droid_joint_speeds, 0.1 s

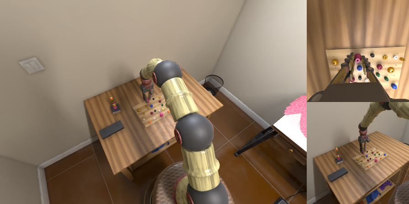R joints -8 47 24 65 0 44 -15, 736 100 60, 0 0 -100, 38 -92 0, 23. Torso joints 256. Base. Camera 55 179 977, 57 -11 -81, -18 -98 0

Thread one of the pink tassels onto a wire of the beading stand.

[-0.21, -0.38, 0.04, 0.29, 0.00, 0.06, 0.21, 0.88, 0.000, 0.000, 0.000, 0.00]
